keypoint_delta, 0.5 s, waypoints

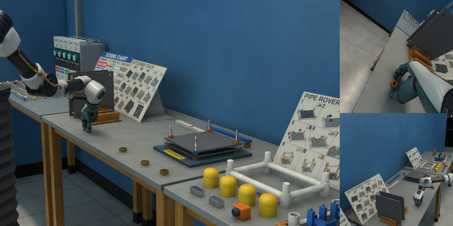R -379 601 2304, 0 100 0, -38 0 92, 36, tips 15 21 125, 24 72 126, 6 72 125, -10 40 66, -22 39 60. Base. Camera 615, 0 22 98, 100 0 0

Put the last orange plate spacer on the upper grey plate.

R500501500492499518507499482t500509500i500488500m500490501r500500499l500500500 B500500500
